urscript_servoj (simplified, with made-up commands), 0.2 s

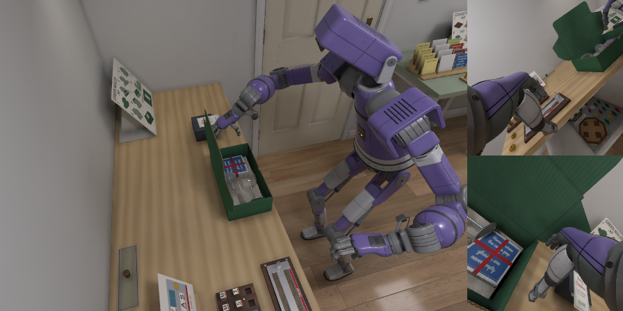R joints 70 50 -47 109 36 -80 42, 552 -236 936, 1 -11 -99, 100 1 1, 96, tips 15 -12 123, 21 106 124, 4 106 125, -12 107 121. L joints -14 31 53 123 88 -59 -40, 337 411 943, 39 -13 -91, -86 28 -42, 65, tips 15 -7 124, 21 -87 125, 4 -87 126, -13 -88 122. Torso joints 447. Base. Camera 766 736 1820, -17 -68 -71, -96 27 -2
right: servoj([1.2187, 0.8641, -0.8254, 1.9070, 0.6197, -1.4031, 0.7361])
right: rq_move(0)
right: set_thumb([0.015, -0.012, 0.123])
right: set_index([0.021, 0.106, 0.124])
right: set_middle([0.004, 0.106, 0.125])
right: set_ring([-0.012, 0.107, 0.121])
left: servoj([-0.2429, 0.5413, 0.9228, 2.1491, 1.5431, -1.0293, -0.7054])
left: rq_move(83)
left: set_thumb([0.015, -0.007, 0.124])
left: set_index([0.021, -0.087, 0.125])
left: set_middle([0.004, -0.087, 0.126])
left: set_ring([-0.013, -0.088, 0.122])
set_torso([0.447])
set_base([0.000, 0.000, 0.0000])

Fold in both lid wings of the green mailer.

right: servoj([1.2207, 0.8604, -0.8272, 1.9060, 0.6176, -1.4065, 0.7367])
right: set_thumb([0.015, -0.013, 0.123])
right: set_middle([0.004, 0.107, 0.125])
left: servoj([-0.2414, 0.5428, 0.9224, 2.1435, 1.5456, -1.0299, -0.7085])
left: set_thumb([0.015, -0.007, 0.125])
left: set_ring([-0.012, -0.088, 0.122])
set_base([0.002, -0.025, -0.0005])
